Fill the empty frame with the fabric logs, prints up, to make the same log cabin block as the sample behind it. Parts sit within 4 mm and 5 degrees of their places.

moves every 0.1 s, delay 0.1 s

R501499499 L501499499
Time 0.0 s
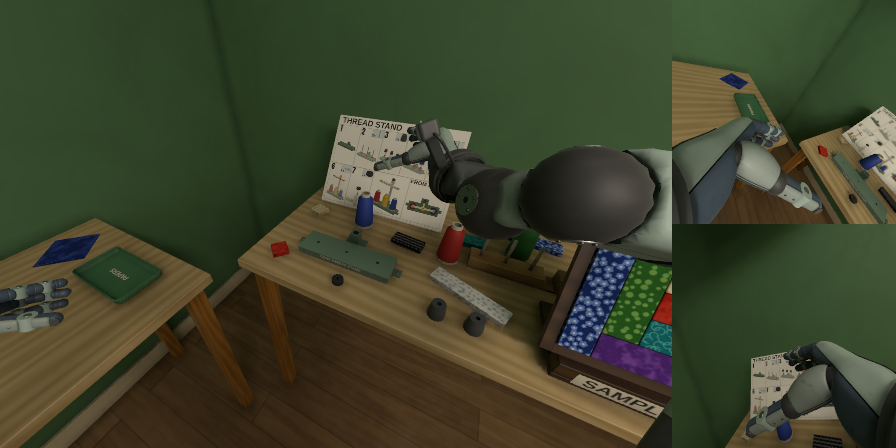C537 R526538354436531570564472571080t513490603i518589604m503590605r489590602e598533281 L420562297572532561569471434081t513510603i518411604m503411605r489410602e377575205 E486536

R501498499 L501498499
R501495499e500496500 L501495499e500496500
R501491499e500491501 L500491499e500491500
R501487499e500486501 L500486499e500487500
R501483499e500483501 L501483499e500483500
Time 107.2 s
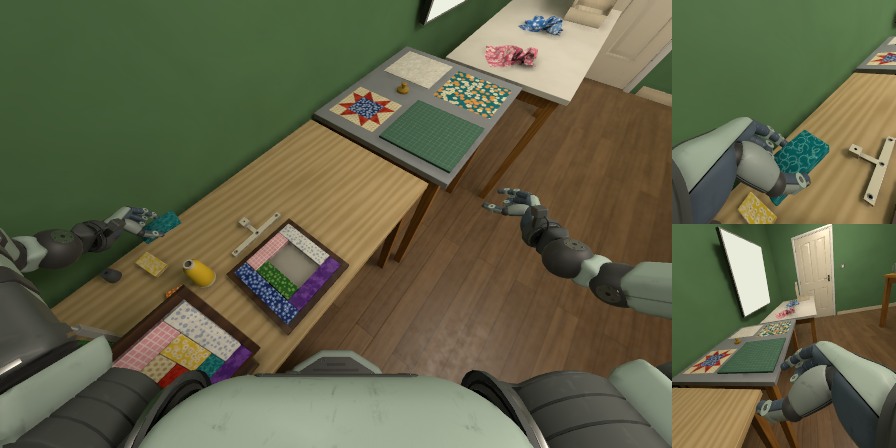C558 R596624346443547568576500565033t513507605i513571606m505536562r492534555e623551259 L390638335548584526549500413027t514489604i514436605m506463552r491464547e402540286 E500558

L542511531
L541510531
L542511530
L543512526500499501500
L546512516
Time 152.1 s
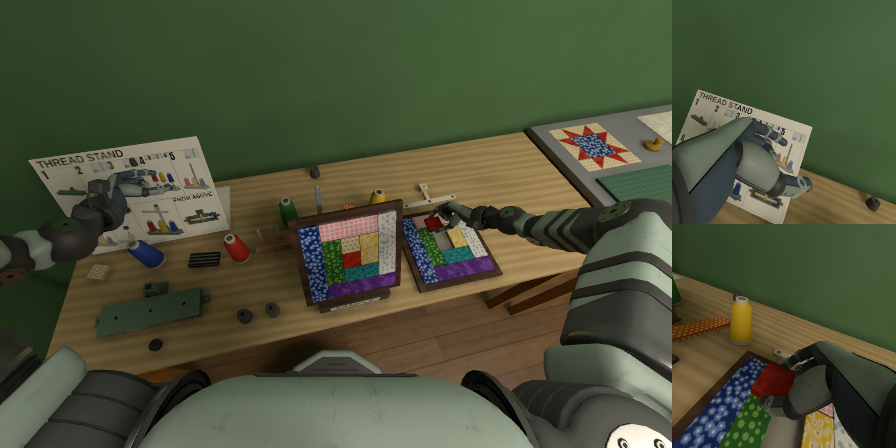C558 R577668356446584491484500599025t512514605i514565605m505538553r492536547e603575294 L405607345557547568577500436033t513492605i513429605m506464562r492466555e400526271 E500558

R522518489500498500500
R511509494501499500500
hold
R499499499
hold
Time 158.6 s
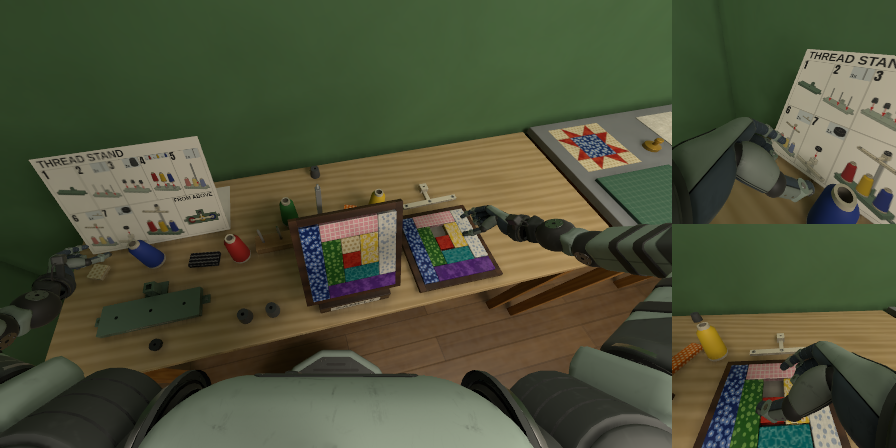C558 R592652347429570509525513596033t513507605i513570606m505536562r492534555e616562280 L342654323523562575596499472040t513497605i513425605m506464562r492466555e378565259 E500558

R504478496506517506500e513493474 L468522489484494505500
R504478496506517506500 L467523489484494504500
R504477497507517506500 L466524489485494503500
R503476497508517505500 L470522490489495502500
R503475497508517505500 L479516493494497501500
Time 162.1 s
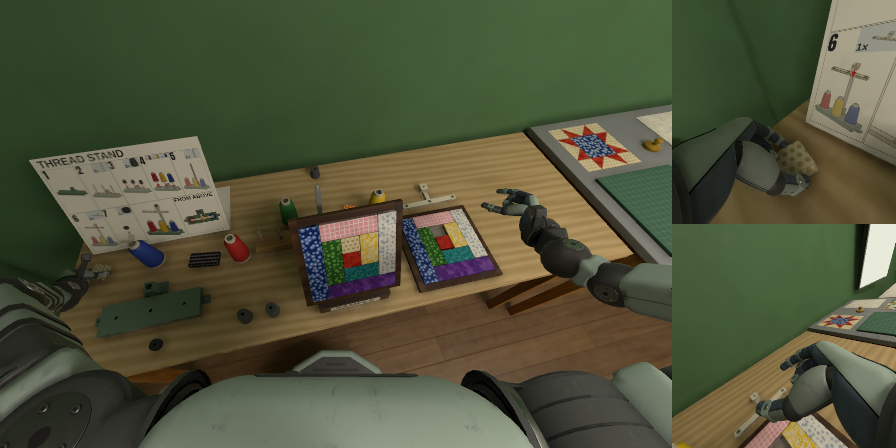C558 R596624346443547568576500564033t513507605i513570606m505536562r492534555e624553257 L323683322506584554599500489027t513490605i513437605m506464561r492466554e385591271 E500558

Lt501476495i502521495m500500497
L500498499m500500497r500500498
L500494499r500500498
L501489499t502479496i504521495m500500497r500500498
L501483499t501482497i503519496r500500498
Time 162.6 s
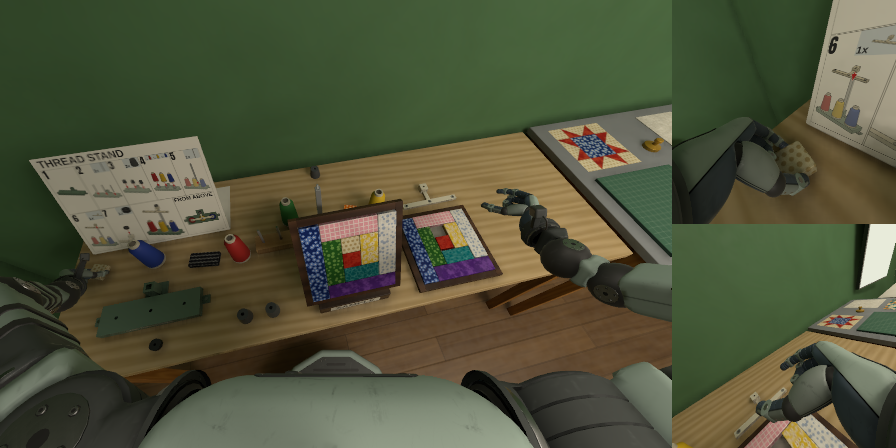C558 R596624346443547568576500564033t513507605i513570606m505536562r492534555e624553257 L322683322506584554599500489025t513488604i511437605m506464557r492466551e385590271 E500558

L500479499t501484497i503517496m500500497r500499498
L500470500t501485498i502516497r500499498
L501463500t501486498i502515497m500499498r500499498e488464484
Re500501500 L503461499500501500500i501514497e491463483
L505460500500503500500t501485498r500499499e498462492
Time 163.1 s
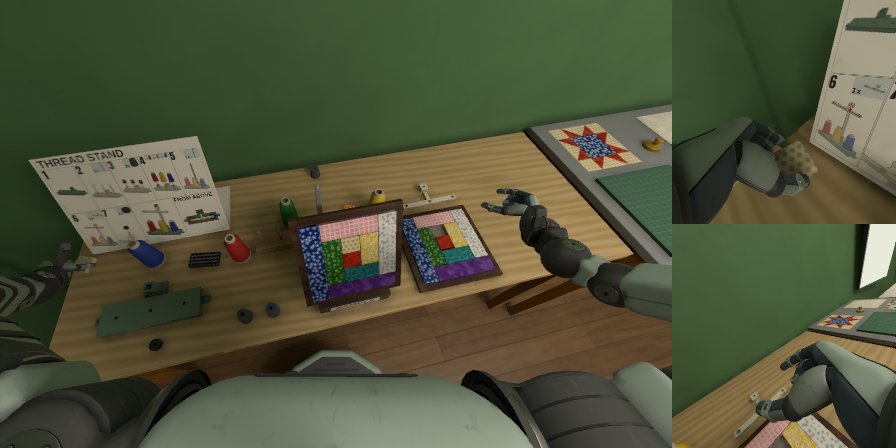C558 R596624346443547568576500564033t513507605i513570606m505536562r492534555e624553257 L322669322506584554599500489026t512489605i513437606m506463554r492465548e380575266 E500558

L507458502500504500500t501484498i501515497r500499499e503461500
L518459506501506500500
L531462509501508500500
L540470511500509500500t501486498
L546477512500510500500
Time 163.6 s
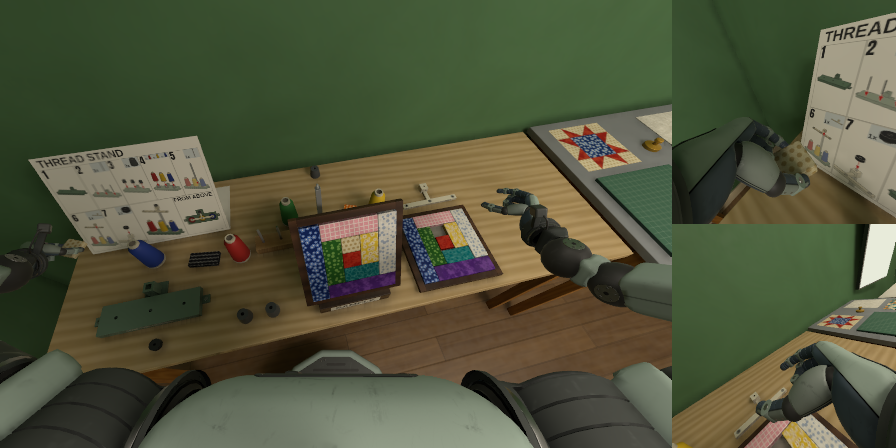C558 R596624346443547568576500564033t513507605i513570606m505536562r492534555e624553257 L333646325512584553598500478026t512489605i512437605m506463553r492464547e382553265 E500558

L549482513500510500500
L550483513500511500500t501484498
L550484514500511499500
L550484513500511499500
L550484514500511500500t501485498
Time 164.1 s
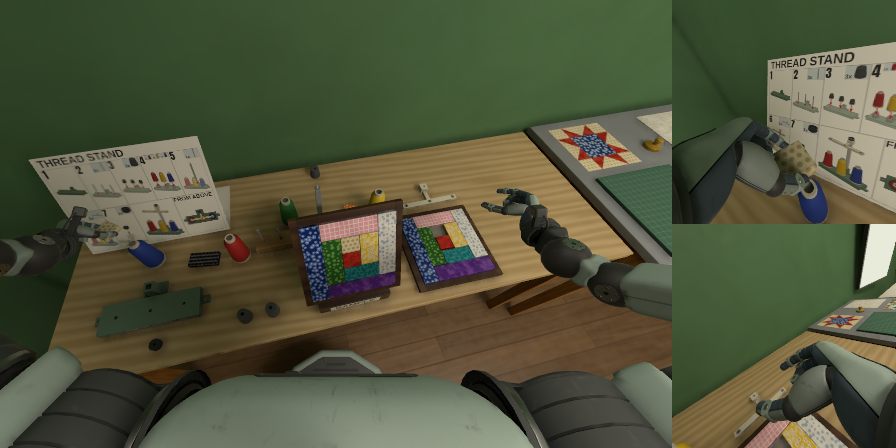C558 R596624346443547568577500564033t513507605i513570606m505536562r492534555e624552257 L357638332521584550592500461026t512489605i512437605m506463553r492464547e390538269 E500558

L550484514500511500500
L550484514500511500500
L549484513500510499500
L549484513500509499500
L549484513500508500500
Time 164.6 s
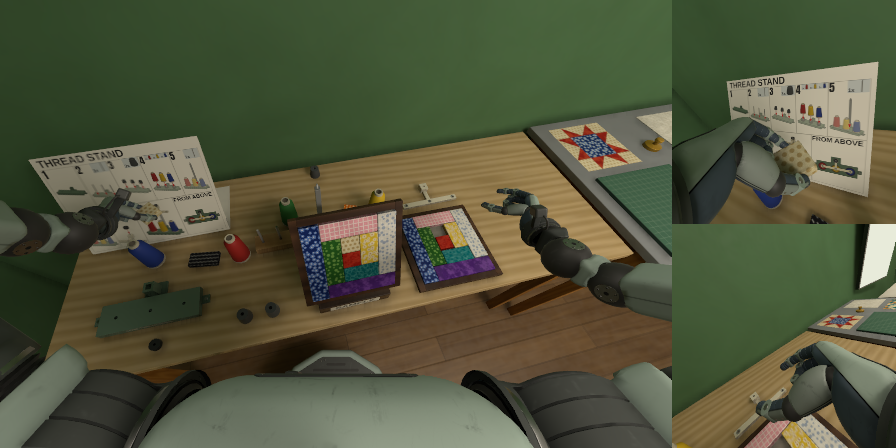C558 R596624346443547568577500564033t513507605i513570606m505536562r492534555e624552257 L385629340531584545583500444026t512489605i512437605m506463553r492464547e400528273 E500558

L540487510500506500500
L529491507500504500500
L515495503
L504498500
L499499499501500499500
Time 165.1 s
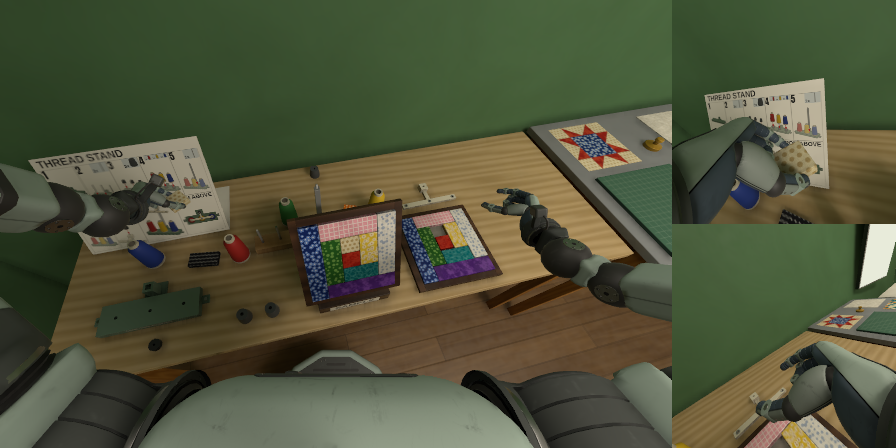C558 R596624346443547568577500564033t513507605i513570606m505536562r492534555e623552256 L404624345535584541577500436026t512489605i512437605m506463553r492464547e409522276 E500558

hold
hold
hold
hold
hold
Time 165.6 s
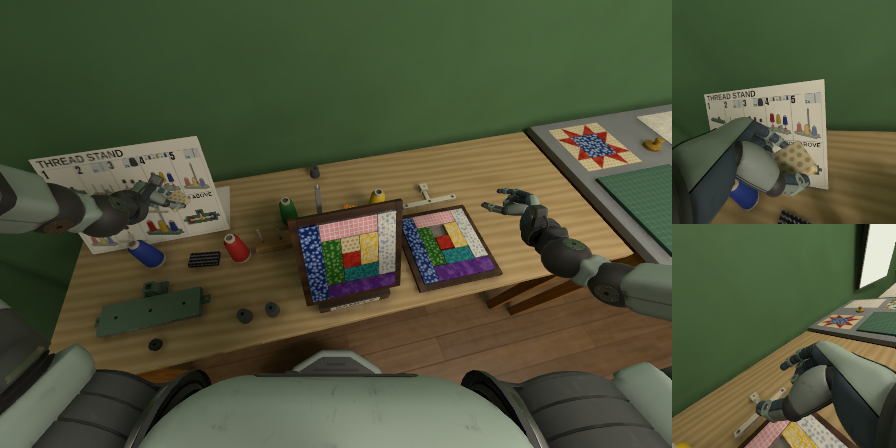C558 R596624346443547568576500564033t513507605i513570606m505536562r492534555e624552257 L404623345536584542577500436026t512489605i512437605m506463553r492464547e409522276 E500558

L499500499
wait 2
R500499499
L499499499 B502498494
B505494484
B509489471
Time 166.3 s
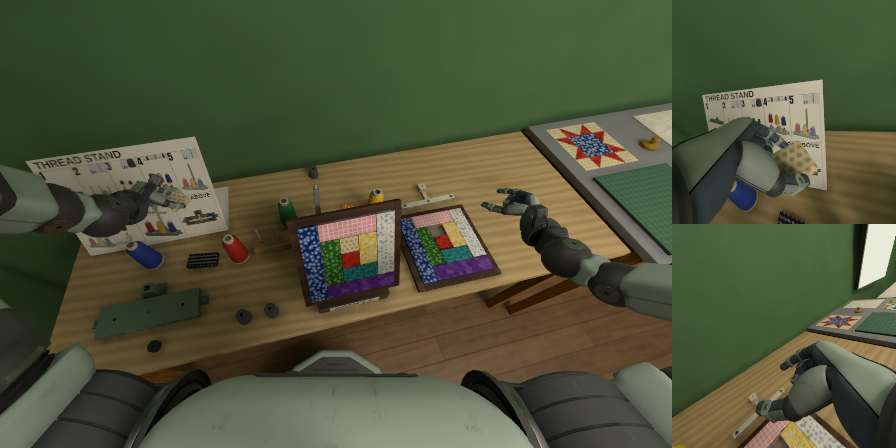C558 R596624346443547568576500564033t513507605i513570606m505536562r492534555e624552258 L404624345536583542577500436026t512489605i512437605m506463553r492464547e409522276 E500558

B513485459
B517481449
L503499500 B519477440
B521474433
B522473427
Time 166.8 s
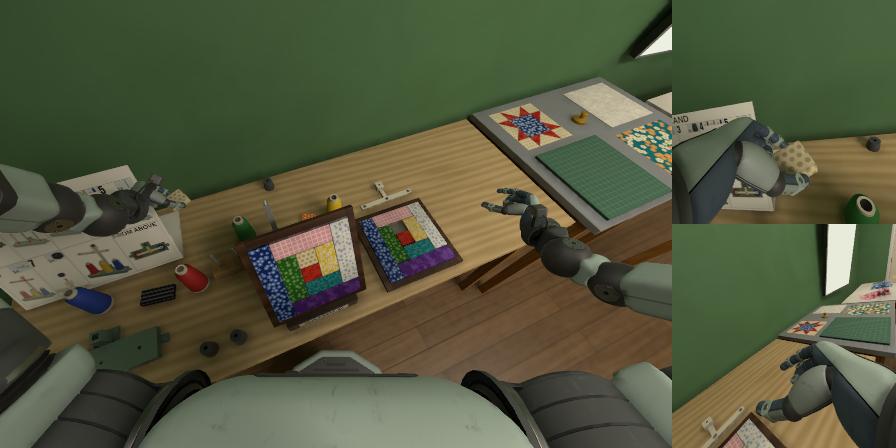C558 R596624346443547568577500564033t513507605i513570606m505536562r492534555e622553258 L404624345536584542577499436026t512489605i512437605m506463553r492464547e406522272 E500558

B523472425
B523471424
B523472427
B522473429
B520476435
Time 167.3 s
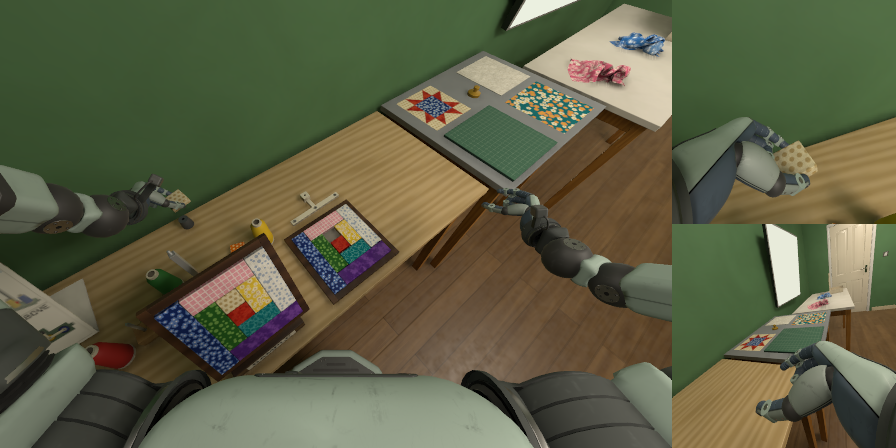C558 R596624346443547568576500564033t513507605i513570606m505536562r492534555e624552256 L404624345536584542577500436026t512489605i512437605m506463553r492464547e409522276 E500558

B518479442
B515482451
B512486462
B508491474
B504495487
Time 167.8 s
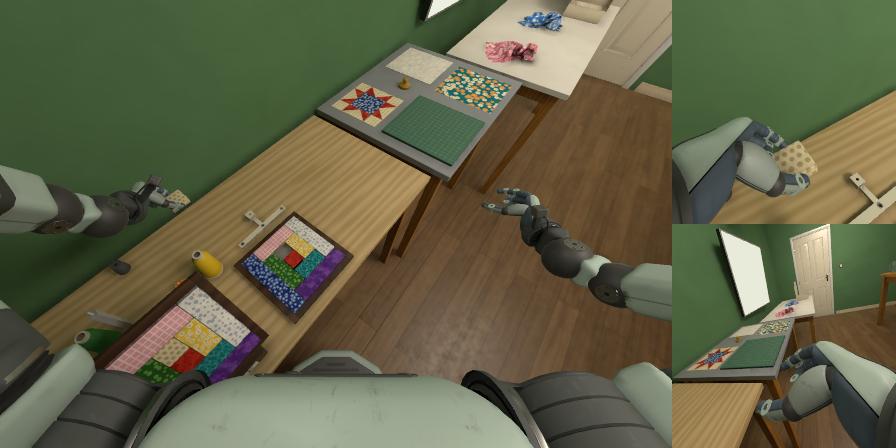C558 R596624346443546568576500564033t513507605i513570606m505536562r492534555e622552257 L404623345535584542577500436026t512489605i512437605m506463553r492464547e407522274 E500558

hold
hold
hold
hold
hold
